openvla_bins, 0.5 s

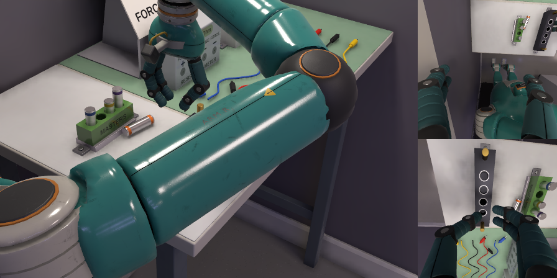R -56 -67 922, -7 78 62, -89 -33 32, 18, tips 0 -19 145, 12 17 146, -12 17 146. L -380 -310 821, -3 81 59, 83 34 -43, 126, tips 0 75 145, 12 -74 147, -12 -74 147. Camera 612, 3 -81 -59

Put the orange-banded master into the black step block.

115 121 140 136 73 84 155 128 113 128 128 143 128 128 143 128 128 128 128 128 128 128 255 128 128 128 128 128 128 128 128 128
